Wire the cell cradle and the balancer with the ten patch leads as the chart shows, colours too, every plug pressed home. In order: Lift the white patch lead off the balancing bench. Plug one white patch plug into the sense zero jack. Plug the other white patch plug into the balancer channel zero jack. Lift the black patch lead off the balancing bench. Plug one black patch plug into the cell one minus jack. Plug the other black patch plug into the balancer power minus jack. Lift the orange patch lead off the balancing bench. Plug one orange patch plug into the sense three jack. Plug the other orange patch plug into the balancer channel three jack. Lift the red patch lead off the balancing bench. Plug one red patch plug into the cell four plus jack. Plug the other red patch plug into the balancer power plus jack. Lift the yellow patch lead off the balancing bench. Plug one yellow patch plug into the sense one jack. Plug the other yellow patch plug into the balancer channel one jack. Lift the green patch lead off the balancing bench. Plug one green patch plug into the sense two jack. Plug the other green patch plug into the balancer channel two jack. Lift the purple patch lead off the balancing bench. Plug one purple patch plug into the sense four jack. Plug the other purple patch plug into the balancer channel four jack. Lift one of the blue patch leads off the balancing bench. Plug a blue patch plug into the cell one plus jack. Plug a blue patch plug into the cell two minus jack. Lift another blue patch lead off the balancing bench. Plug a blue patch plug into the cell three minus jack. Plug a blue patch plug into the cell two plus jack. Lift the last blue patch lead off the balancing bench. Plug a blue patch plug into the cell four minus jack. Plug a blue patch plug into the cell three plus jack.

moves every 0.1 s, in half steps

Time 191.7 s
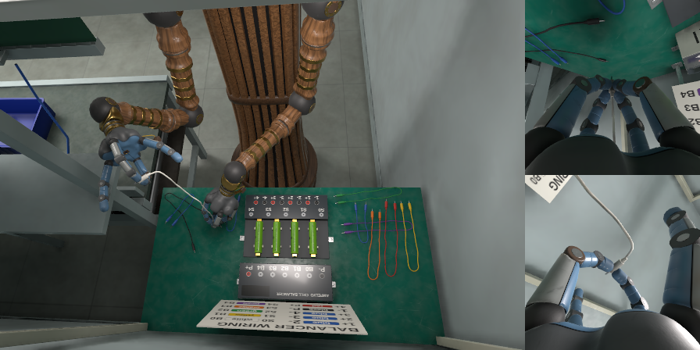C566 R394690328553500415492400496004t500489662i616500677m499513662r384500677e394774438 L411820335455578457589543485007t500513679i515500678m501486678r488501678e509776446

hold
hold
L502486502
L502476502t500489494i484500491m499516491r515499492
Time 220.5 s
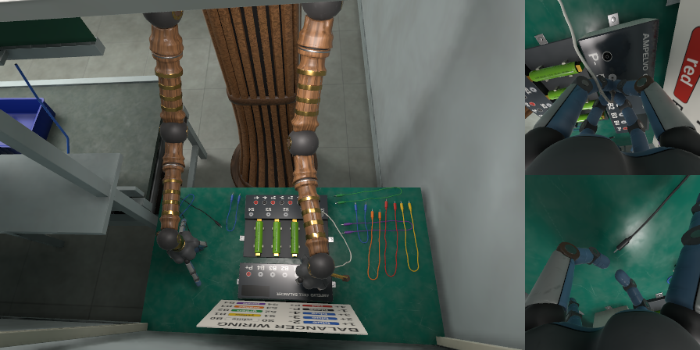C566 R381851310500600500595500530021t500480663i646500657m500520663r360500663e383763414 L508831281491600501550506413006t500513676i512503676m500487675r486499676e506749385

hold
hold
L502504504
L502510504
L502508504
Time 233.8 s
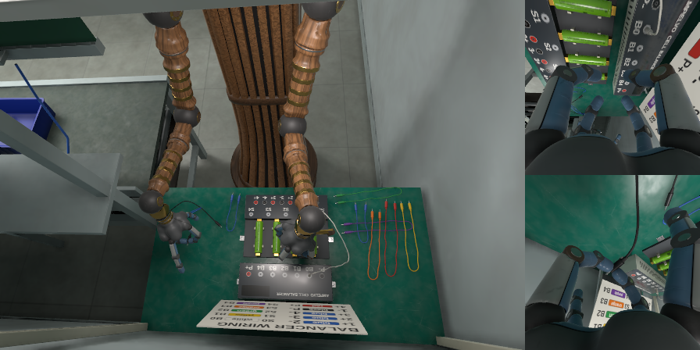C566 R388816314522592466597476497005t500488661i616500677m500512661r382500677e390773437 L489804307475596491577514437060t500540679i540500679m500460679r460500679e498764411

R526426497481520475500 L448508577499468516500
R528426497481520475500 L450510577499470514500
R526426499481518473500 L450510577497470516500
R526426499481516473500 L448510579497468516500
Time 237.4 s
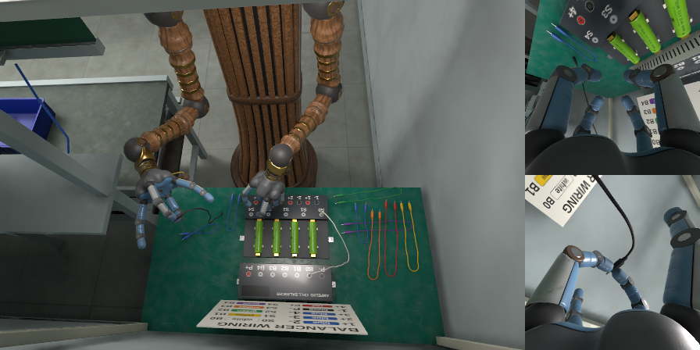C566 R410718309553500415493400495005t500488661i616500677m500512661r385500677e398776451 L460809348463587466593535489060t500540679i540500679m500460679r460500679e538776458

R480490547
R473488565
R470484574
R468484578
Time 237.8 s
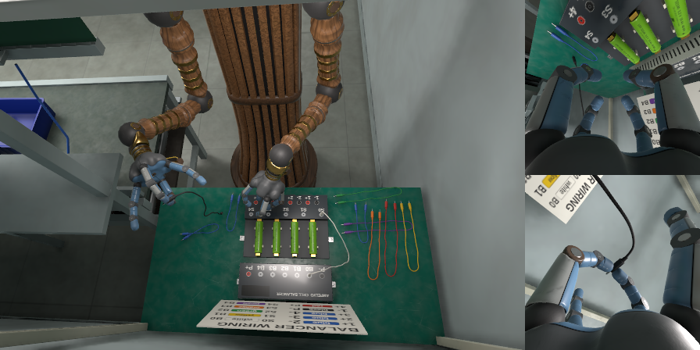C566 R403715324553500415493400495005t500488661i616500677m500512661r385500677e401777458 L460809348463586466593535488060t500540679i540500679m500460679r460500679e538776458

R468484576
R470484572
R473484563
R482478545
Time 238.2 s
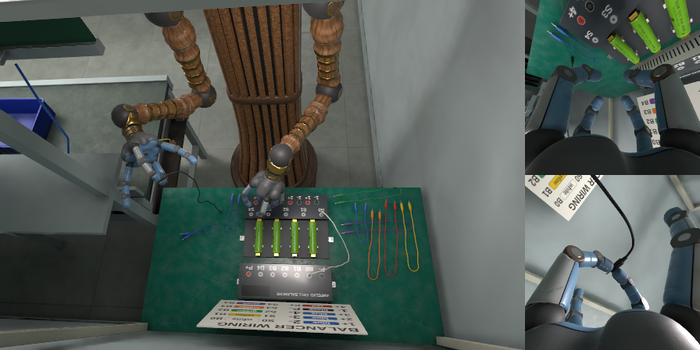C566 R397711338552500415493400495005t500488661i616500677m500512661r385500677e405777464 L460809348463586466593535489060t500540679i540500679m500460679r460500679e538776458

R491472524
R496466508
R500464502
R502462496
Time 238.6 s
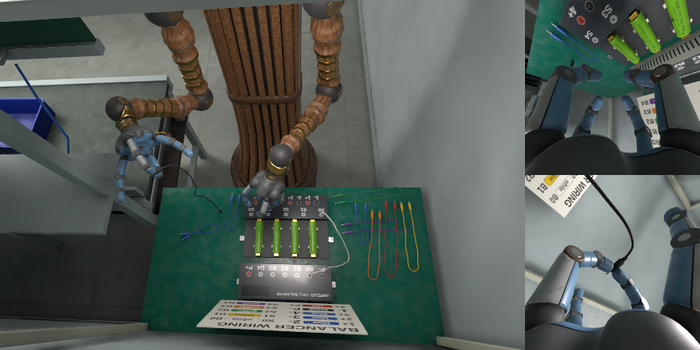C566 R396704340553501415493400495005t500488661i616500677m500512661r385500677e402777461 L460809347463587466593535489060t500540679i540500679m500460679r460500679e538776458

R502460492 L496500502
R501456490 L476504503
R501456488 L452508505
R501458488 L428514504
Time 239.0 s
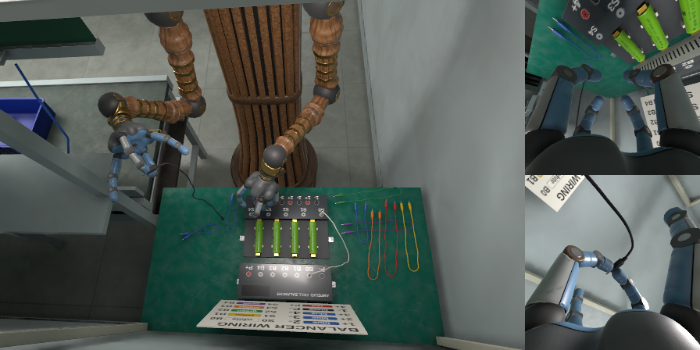C566 R396695336553501415493400495005t500488661i616500677m500512661r385500677e394776452 L453811348463587466593535489060t500540679i540500679m500460679r460500679e535777457

R499458488e460490460 L406516505
R499456488 L400518505
R499456488 L402518507500500500500
R501456488 L420514506
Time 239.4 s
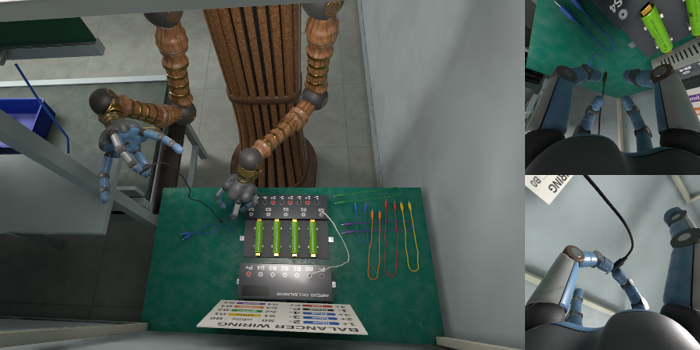C566 R395686333553501415493400495005t500488661i616500677m500512661r385500677e386774442 L431815349463587466593535489060t500540679i540500679m500460679r460500679e523777452

R503456488 L444510505
R505456488 L472504505
R505458488
R503458488
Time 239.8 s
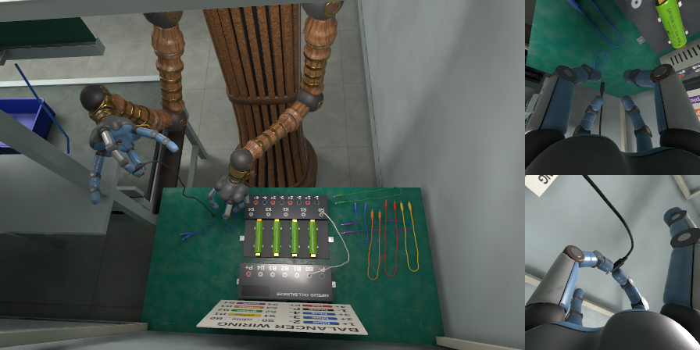C566 R396676329553501415493400495005t500488661i616500677m500512661r385500677e378769433 L425817349463587466593535489060t500540679i540500679m500460679r460500679e518777450

R501462490
R502476496
hold
hold
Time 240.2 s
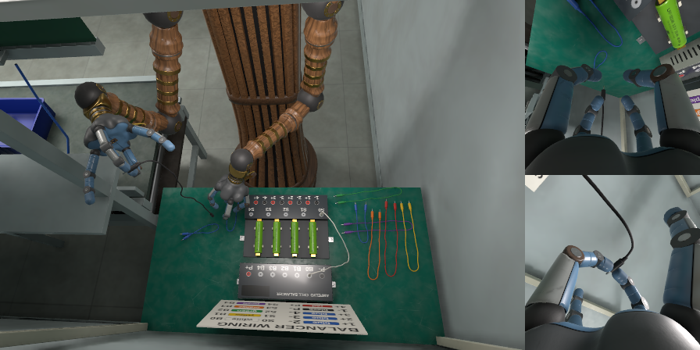C566 R395672328553500415493400495005t500488661i616500677m500512661r385500677e374767427 L425817349463587466593535489060t500540679i540500679m500460679r460500679e518777450

hold
hold
hold
hold
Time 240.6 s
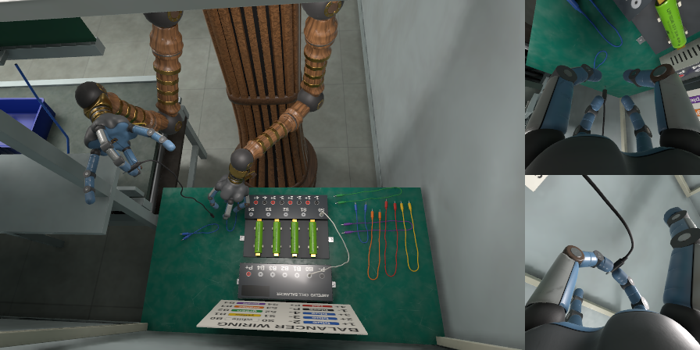C566 R395672328553500415493400495005t500488661i616500677m500512661r385500677e374767428 L425817349463587466593535489060t500540679i540500679m500460679r460500679e518777450

R504498504 L504498500
R506498504
hold
hold
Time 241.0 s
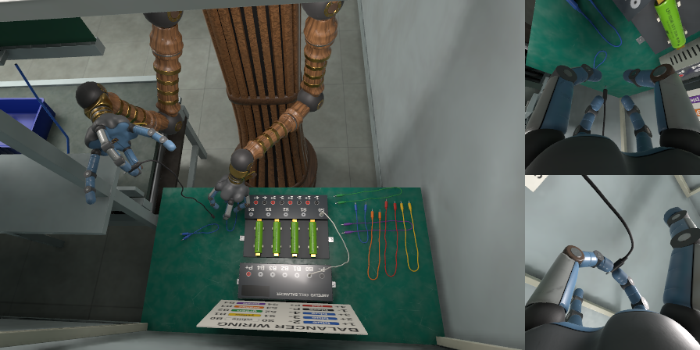C566 R396672328553500415493400495005t500488661i616500677m500512661r385500677e374767428 L425816349463587466593535489060t500540679i540500679m500460679r460500679e518777450

hold
hold
hold
hold
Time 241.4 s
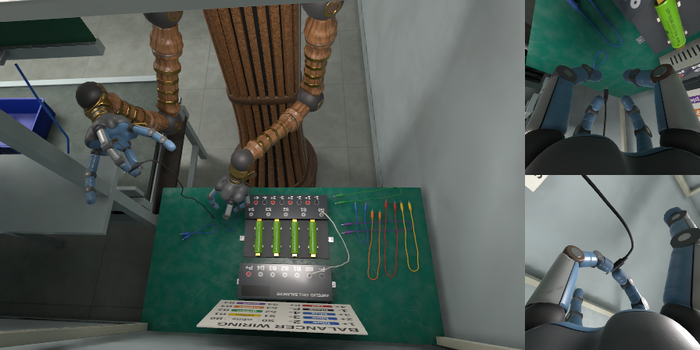C566 R396672328553500415493400495005t500488661i616500677m500512661r385500677e374767428 L425816349463587466593535489060t500540679i540500679m500460679r460500679e518777450

hold
hold
hold
hold
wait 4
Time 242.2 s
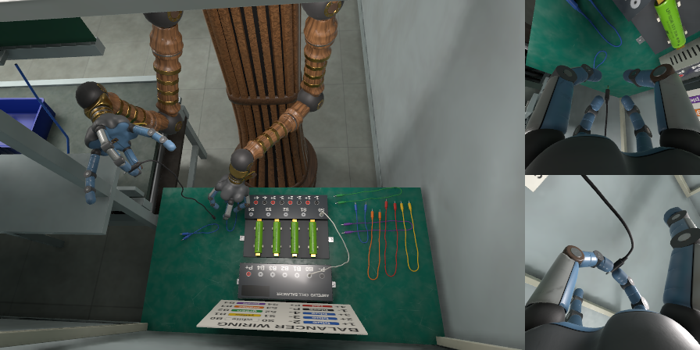C566 R396672328553500415493400495005t500488661i616500677m500512661r385500677e374767428 L425816349463587466593535489060t500540679i540500679m500460679r460500679e518777450

hold
hold
hold
hold
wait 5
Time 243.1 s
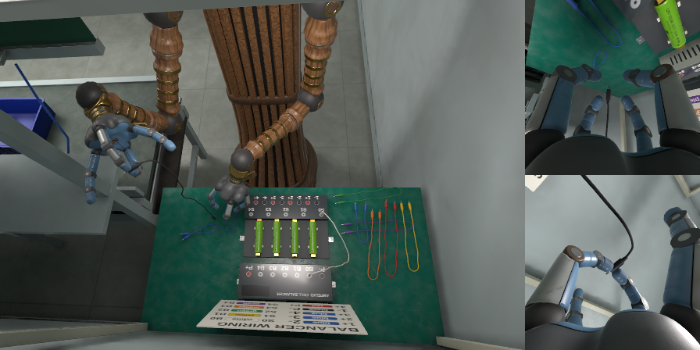C566 R396672328553500415493400495005t500488661i616500677m500512661r385500677e374767428 L425816349463587466593535489060t500540679i540500679m500460679r460500679e518777450

L492506504492500500500t500499500i498500500m500501500r502500500
L480512503486500503500t500496500i495500500m500505500r505500500
R502498504 L470510494486500503500
L463506482488502503500t500499500i498500499m500501500r502500499
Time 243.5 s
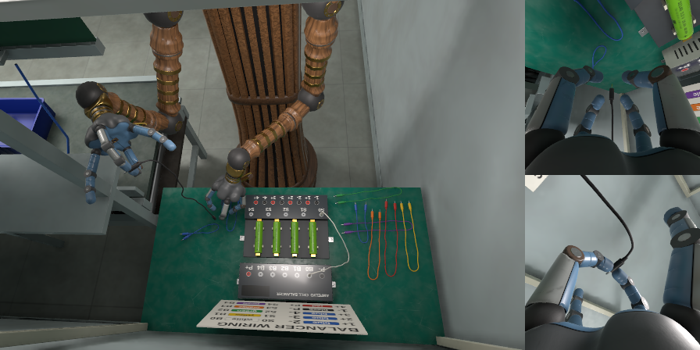C566 R396672328553500415493400495005t500488661i616500677m500512661r385500677e374767428 L420819347462583459592535485053t500536679i536500679m500464679r464500679e519777451

L463502474t500496499i493500498m500506498r507500498
L466500472t500498500i498500500m500502500r503500500
L475500475t500496501i496500501m500504501r504500501
L483498483t500497501i497500501m500503501r502500501
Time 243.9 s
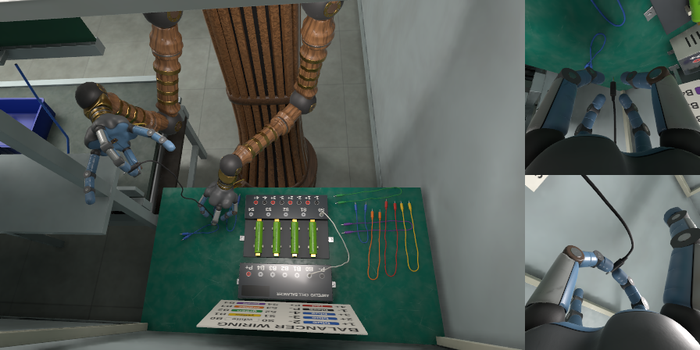C566 R395673328553500415493400495005t500488661i616500677m500512661r385500677e374767428 L412819341461582458592535484047t500533679i532500679m500467679r468500679e511776447

L492496492t500496500m500504500
Lt500496498i494500497m500507497r507500497
Lt500498500i499500500m500501500r501500500
Lt500498500i498500500m500502500r502500500
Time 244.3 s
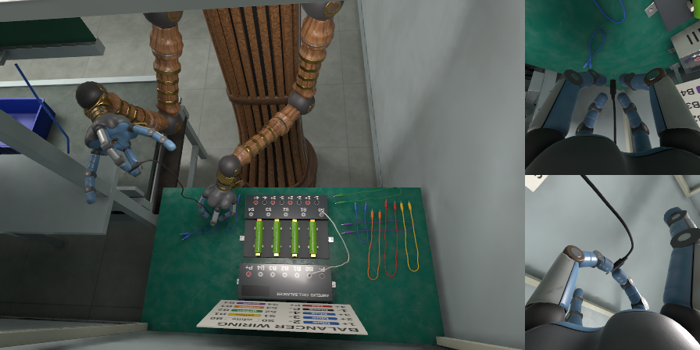C566 R396672328553500415493400495005t500488661i616500677m500512661r385500677e374767428 L412819340461582458592535484038t500529678i528500678m500472678r472500678e509776446

Lt500497501i498500501m500502501r502500501
Lt500496500i496500500m500504500r504500500
Lt500495500i496500500m500504500r505500500
Lt500495500i496500500m500504500r505500500
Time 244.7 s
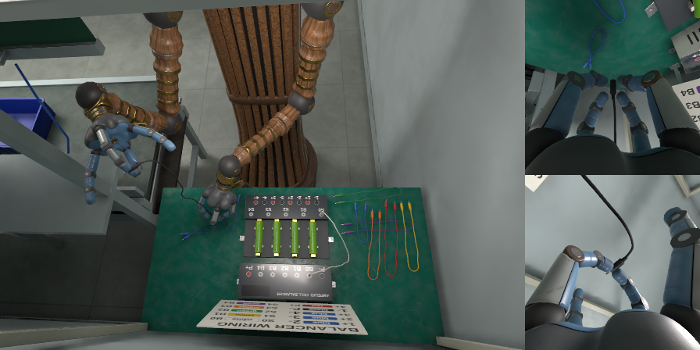C566 R396672328553500415493400495005t500488661i616500677m500512661r385500677e374767428 L411819340461582458592535484030t500524679i525500679m500475679r476500679e509776446

Lt500495500i496500500m500504500r505500500
Lt500495500i495500500m500504500r505500500
Lt500495500i495500500m500505500r505500500
Lt500495500i495500500m500505500r505500500
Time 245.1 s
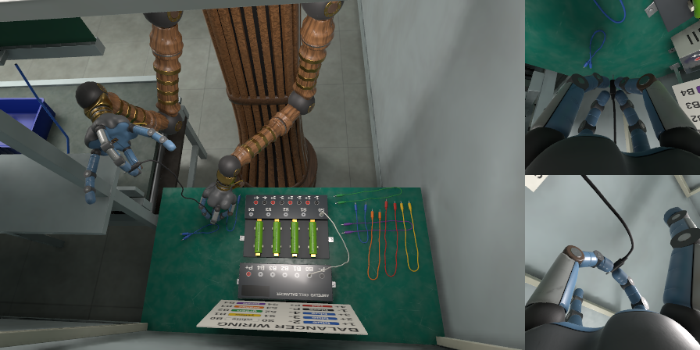C566 R396672328553500415493400495005t500488661i616500677m500512661r385500677e374767428 L411819340461582458592535484019t500518679i519500679m500480679r481500679e509776446

Lt500495500i495500500m500505500r505500500
Lt500495500i495500500m500505500r505500500
Lt500495500i495500500m500505500r506500500
Lt500495500i494500500m500501500r506500500
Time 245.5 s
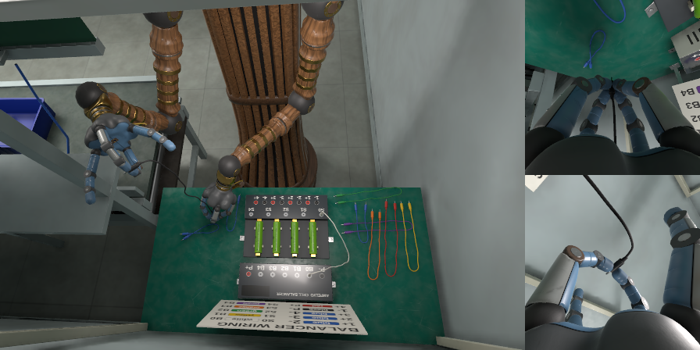C566 R396672328553500415493400495005t500488661i616500677m500512661r385500677e374767428 L411819340461582458592535484010t500513680i515500680m500484680r486500680e509776446

Lt500497498i495500497m500505497r505500497
Lt500493495i489500492m500512493r511500492
Lt500489492i483501488m500519489r517500488
Li482500489m500518489r518500489
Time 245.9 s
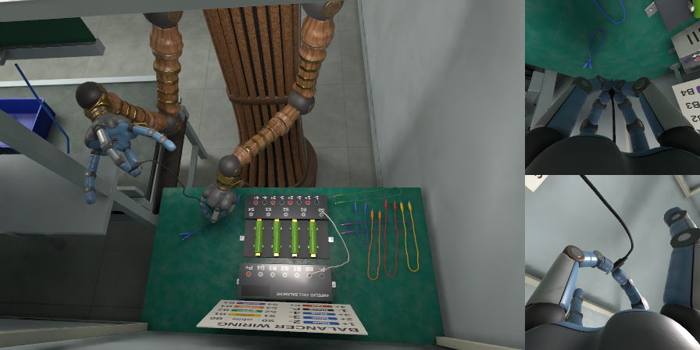C566 R396672328553500415493400495005t500488661i616500677m500512661r385500677e374767428 L411819340461582458592535484007t500512678i514500678m500485678r488500678e509776446

Li483500490m500517490r517499490
Lr516499490
hold
hold
L502486502
